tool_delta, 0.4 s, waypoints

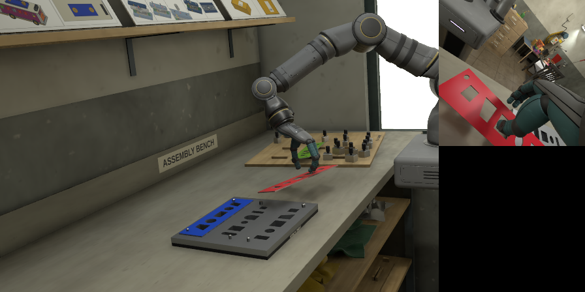R 180 342 1257, 1 100 -1, 64 -1 -77, 34, tips 13 18 104, 18 63 105, 3 66 105. Base. Camera 433, -2 21 98, 99 10 0

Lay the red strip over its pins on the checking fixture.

R453532501500500461499t500498500i500500501m500496501 B500500500
